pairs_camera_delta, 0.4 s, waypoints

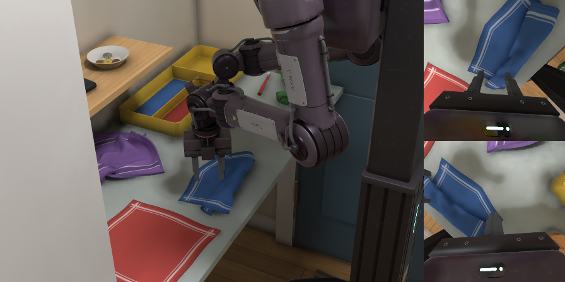R 11 -5 1701, -11 92 38, -38 -39 84, 0. L -7 82 1556, 4 81 58, 100 -6 2, 48. Base. Camera 995, -3 -83 -55

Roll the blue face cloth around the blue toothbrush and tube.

R: position x=+10 y=-3 z=+10 rotation rx=+3.7 ry=+19.2 rz=+4.5 grip=+33 | L: position x=-25 y=+4 z=-4 rotation rx=-1.8 ry=-16.1 rz=-11.0 grip=-5 | base forward=+0 left=+0 turn_left=+0.0
